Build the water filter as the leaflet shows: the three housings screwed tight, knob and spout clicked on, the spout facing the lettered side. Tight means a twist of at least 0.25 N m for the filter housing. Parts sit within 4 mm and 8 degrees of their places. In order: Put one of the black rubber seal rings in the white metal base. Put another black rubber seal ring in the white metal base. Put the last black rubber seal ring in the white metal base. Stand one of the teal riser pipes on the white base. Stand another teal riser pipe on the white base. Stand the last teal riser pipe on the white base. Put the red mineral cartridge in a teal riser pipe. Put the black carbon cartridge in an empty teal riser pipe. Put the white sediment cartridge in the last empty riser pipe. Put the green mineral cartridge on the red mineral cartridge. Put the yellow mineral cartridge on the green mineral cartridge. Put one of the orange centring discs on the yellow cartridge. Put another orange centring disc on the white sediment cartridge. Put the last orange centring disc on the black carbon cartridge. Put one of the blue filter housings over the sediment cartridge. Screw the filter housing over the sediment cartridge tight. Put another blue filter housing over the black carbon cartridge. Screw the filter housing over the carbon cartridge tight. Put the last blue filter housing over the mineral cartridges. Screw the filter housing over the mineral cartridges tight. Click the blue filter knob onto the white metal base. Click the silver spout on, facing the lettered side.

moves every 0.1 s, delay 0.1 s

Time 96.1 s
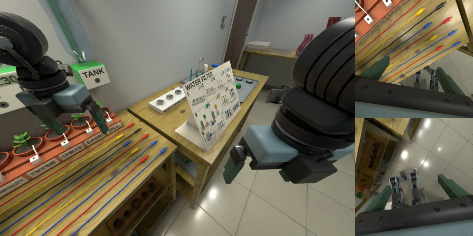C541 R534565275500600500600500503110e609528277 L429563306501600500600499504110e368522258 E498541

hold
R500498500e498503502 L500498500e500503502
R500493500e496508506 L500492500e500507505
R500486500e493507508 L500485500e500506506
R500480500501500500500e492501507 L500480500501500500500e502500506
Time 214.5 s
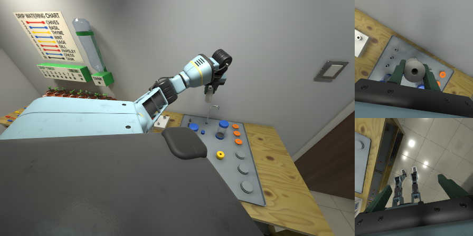C540 R567570213500600500540500408110e593549150 L541588415498594534600499508040e477560362 E566539

L446501508499492500500
L446501508499492500500
L446500508500493500500
L446500508500493500500
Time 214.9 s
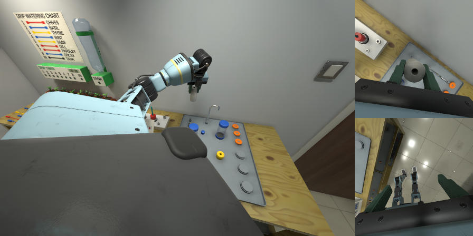C540 R567570213500600500540500408110e593549150 L517588418494594534598499520040e456558364 E566539

L446500508499492500500
L447500508499492500500
L446500508500492500500
L446501507500493500500
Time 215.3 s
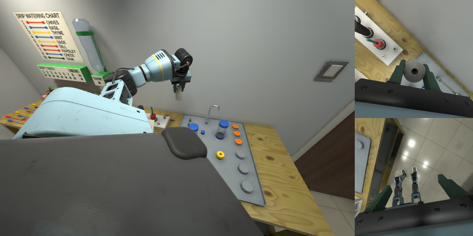C540 R567570213500600500540500408110e593549150 L493588422490594533595499531040e436550361 E566539

L446500507500493500500
L447500508500492500500
L447500508500492500500
L446500508499492500500
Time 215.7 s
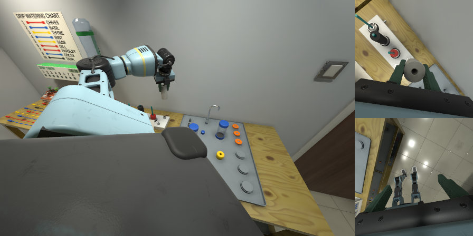C540 R567570213500600500540500408110e593549150 L470588426487594532591499542040e422537354 E566539

L446500507500493500500
L447500507500493500500
L447500507500492500500
L446500508500492500500e489497491
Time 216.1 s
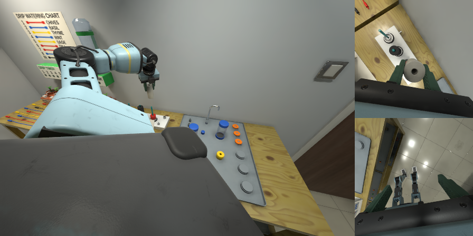C540 R567570213500600500540500408110e593549150 L446588429483594530586499552040e414529348 E566539

L446500508500493500500e490500493
L447501507500493500500e492501495
L448502507500492501500e495502496
L453506507500493501500
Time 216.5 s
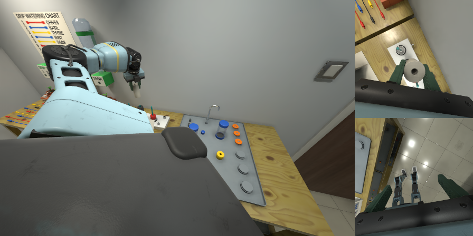C540 R567570213500600500540500408110e593549150 L423589433480594528579498561040e410529344 E566539

L461509506500494500500
L473513504500495500500
L484514502
L494509501
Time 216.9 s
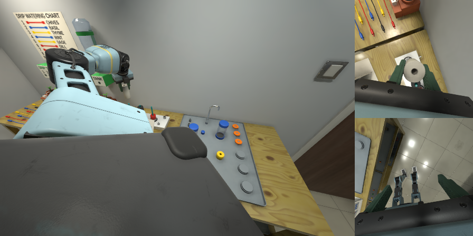C540 R567570213500600500540500408110e593549150 L405593435478594525573499569040e410531345 E566539

L499503500
hold
hold
L503505495
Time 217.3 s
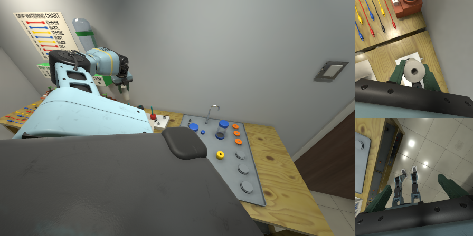C540 R567570213500600500540500408110e593549150 L404595435477594525572499569040e410532345 E566539

L506511490
L506511490501499500500
L504509492
L503507495
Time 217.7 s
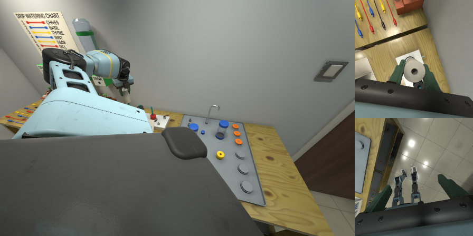C540 R567570213500600500540500408110e593549150 L406599432477594526572498569040e408531343 E566539

L502506498
L500506500
L500506500
L500505500
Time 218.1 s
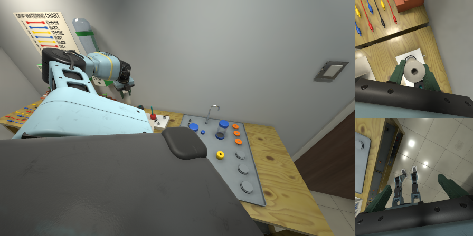C540 R567570213500600500540500408110e593549150 L406602431477594526572498570040e407531343 E566539

L500504500
L500503500
hold
hold
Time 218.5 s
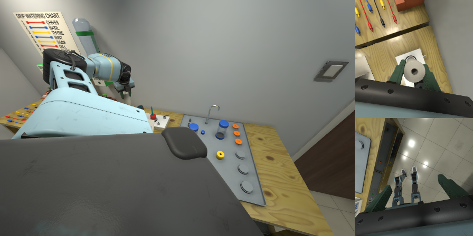C540 R567570213500600500540500408110e593549150 L406603431477594526572498570040e408531343 E566539

hold
L500515500
L500532501
L500542501500500501500e506517509
L500544500
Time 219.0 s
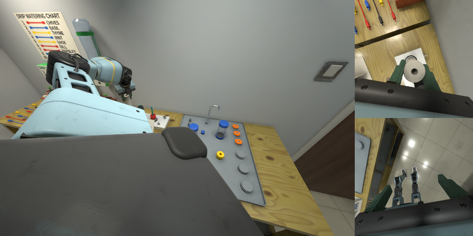C540 R567570213500600500540500408110e593549150 L406610431477594526572499569040e409533345 E566539

L500537500
L500525500
L500513500
L500505500500500500513
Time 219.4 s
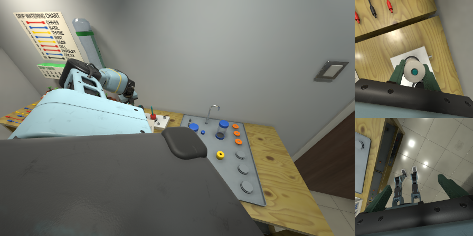C540 R567570213500600500540500408110e593550150 L406626431476594526572499570040e412540349 E566539

hold
L500501499
hold
L500500500
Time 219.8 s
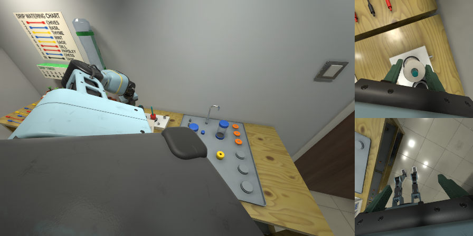C540 R567570213500600500540500408110e593550150 L406628431476594526572499570053e413540349 E566539

hold
hold
L500488500
L500476500
L499467500
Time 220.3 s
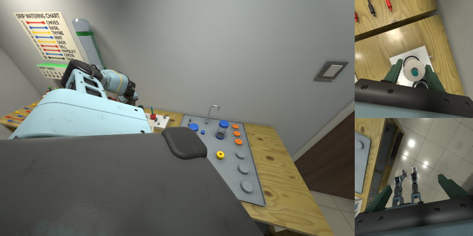C540 R567570213500600500540500408110e593550150 L406626431476594526572499569053e412539348 E566539

L500464499
L500468500e492491492
L501476500
L500487500
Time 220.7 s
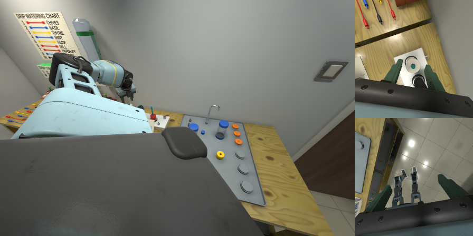C540 R567570213500600500540500408110e593550150 L406611431476594526572499569053e409534345 E566539

hold
hold
hold
B502499495
B506497481
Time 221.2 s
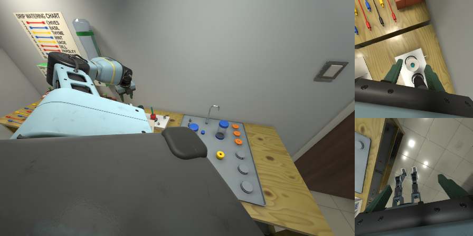C540 R567570213500600500540500408110e593550150 L406608431476594526572499569053e408533344 E566539

B511494463
B515492450
B516492447
L501500500500500500500 B514493454
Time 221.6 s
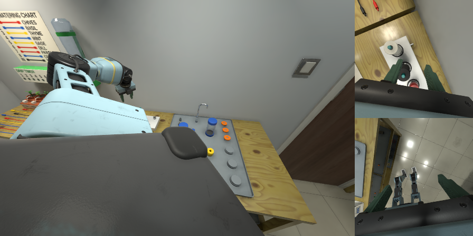C540 R567570213500600500540500408110e594550150 L407608431476594526572499569053e408533344 E566539

L498500500 B509495469
B504498488
hold
hold
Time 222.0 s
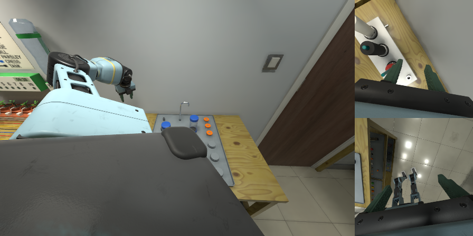C540 R567570213500600500540500408110e593550150 L406608431476594526572499570053e407533344 E566539

hold
hold
L502499499500499500508
L510497493500494500500
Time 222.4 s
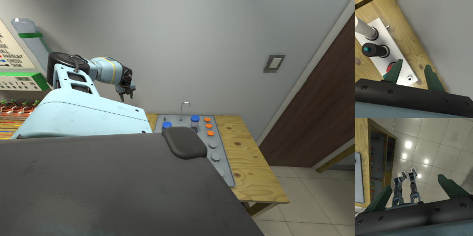C540 R567570213500600500540500408110e593550150 L406608431476594526572499569053e408533344 E566539

L520495486499489499500
L528497479499484499500
L533500476499482499500
L536502475499482499500
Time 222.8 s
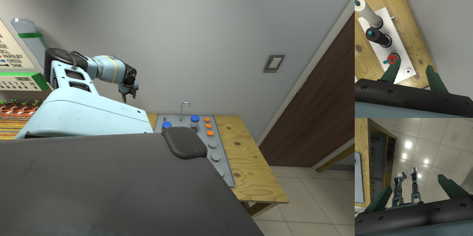C540 R567570213500600500540500408110e594550150 L414607426474594521560499580061e408530344 E566539

L536503475499481499500e504500503
L536503475499481499500
L536503476499481498500
L536503475499481498500
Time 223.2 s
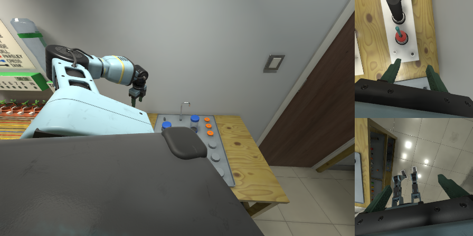C540 R567570213500600500540500408110e593550150 L430608414471595512536499593061e410529345 E566539

L536503474500481498500
L535503473500481498500
L534503473499481498500e505508506
L534503472499481498500
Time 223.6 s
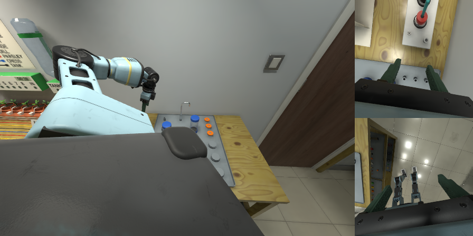C540 R567570213500600500540500408110e593549150 L446609403471596503507499600061e413530347 E566539

L534503471500481499500
L532503470500481499500
L532503469500481498500
L531503469501481498500
